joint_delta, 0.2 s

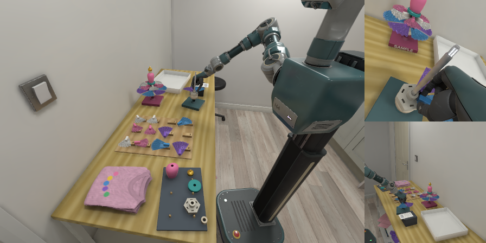R joints 46 118 -85 109 64 -16 62, 313 -581 116, 11 12 -99, 78 -63 1, 3, tips 15 34 124, 16 60 124, 6 44 66, -10 42 59, -22 41 53. Torso joints 705. Base. Camera 534 480 634, -9 -80 -60, -99 10 2

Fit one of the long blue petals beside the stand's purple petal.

R499500502500502500499501t500500500i499501500m500500500r500500499l500500500
